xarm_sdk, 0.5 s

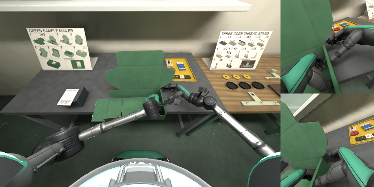R 467 -151 851, 3 90 -43, 100 -3 2, 85, tips 23 -1 126, 21 97 127, 4 101 125, -12 102 121, -28 101 104. L 408 -110 802, 6 -33 -94, -99 -11 -2, 44, tips 18 -18 124, 22 -77 125, 4 -77 125, -12 -75 121, -28 -79 109. Base. Head 0 47. Camera 124 0 1305, 60 0 -80, 0 -100 0
right.set_servo_cartesian([466.7, -151.5, 850.9, 177.5, -64.8, 90.6])
right.set_gripper_position(755)
right.move_thumb(22.7, -1.0, 126.2)
right.move_index(20.8, 97.3, 126.7)
right.move_middle(3.9, 101.4, 125.0)
right.move_ring(-12.3, 102.2, 121.3)
right.move_little(-27.8, 101.3, 104.0)
left.set_servo_cartesian([407.5, -109.9, 802.0, -178.6, -19.8, -84.1])
left.set_gripper_position(386)
left.move_thumb(18.1, -18.2, 124.2)
left.move_index(21.6, -77.0, 125.3)
left.move_middle(3.8, -76.6, 125.5)
left.move_ring(-11.8, -74.9, 121.0)
left.move_little(-27.5, -79.2, 109.3)
base.move(0.0, 0.0, 0.0)
head.move(0.0, 46.9)

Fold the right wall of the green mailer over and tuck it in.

right.set_servo_cartesian([467.5, -130.3, 873.5, 180.1, -65.0, 86.8])
right.set_gripper_position(815)
right.move_thumb(15.7, -7.1, 124.2)
right.move_index(21.0, 101.8, 124.9)
right.move_middle(3.8, 101.2, 125.0)
right.move_ring(-12.4, 101.6, 121.3)
right.move_little(-27.9, 101.3, 104.2)
left.set_servo_cartesian([406.3, -109.6, 795.3, -179.9, -20.1, -83.1])
left.set_gripper_position(408)
left.move_thumb(25.3, -15.0, 125.3)
left.move_index(21.1, -76.6, 125.3)
left.move_middle(3.7, -77.1, 126.2)
left.move_ring(-15.8, -80.4, 123.0)
left.move_little(-27.3, -79.4, 109.4)
base.move(-0.1, 0.0, 0.0)
head.move(0.0, 46.8)
